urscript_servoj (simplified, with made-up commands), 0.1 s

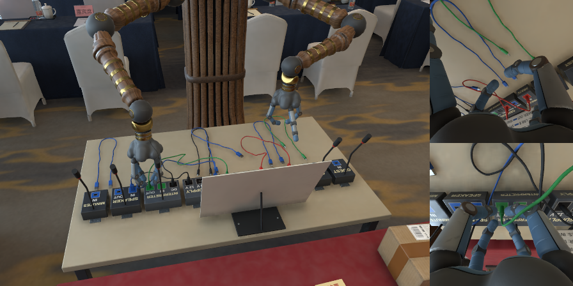R joints 50 87 -119 77 84 -51 -12, 801 -443 86, 21 -3 -98, 71 69 13, 29, tips 0 -26 178, 23 0 178, 0 23 178, -24 0 178. L joints 49 78 -107 114 71 -80 -21, 588 181 133, 0 0 -100, -1 100 0, 24, tips 0 22 163, 146 0 157, 0 -22 163, -146 0 157. Torso joints 383. Base. Camera 1771 -372 965, -79 16 -60, 19 98 0
right: servoj([0.8759, 1.5108, -2.0742, 1.3392, 1.4742, -0.8916, -0.2068])
right: rq_move(217)
right: set_thumb([0.000, -0.026, 0.178])
right: set_index([0.023, 0.000, 0.178])
right: set_middle([0.000, 0.023, 0.178])
right: set_ring([-0.024, 0.000, 0.178])
left: servoj([0.8542, 1.3584, -1.8686, 1.9841, 1.2468, -1.3878, -0.3657])
left: rq_move(224)
left: set_thumb([0.000, 0.022, 0.163])
left: set_index([0.146, 0.000, 0.157])
left: set_middle([0.000, -0.022, 0.163])
left: set_ring([-0.146, 0.000, 0.157])
set_torso([0.383])
set_base([0.000, 0.000, 0.0000])

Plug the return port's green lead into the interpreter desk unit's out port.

right: servoj([0.8617, 1.5290, -2.0862, 1.3434, 1.4781, -0.9061, -0.0447])
right: rq_move(202)
right: set_thumb([0.000, -0.030, 0.179])
right: set_index([0.030, 0.000, 0.178])
right: set_middle([0.000, 0.030, 0.179])
right: set_ring([-0.030, 0.000, 0.179])
left: servoj([0.8738, 1.3260, -1.9112, 1.9289, 1.2078, -1.3477, -0.4139])
set_torso([0.384])
set_base([0.000, 0.000, -0.0002])
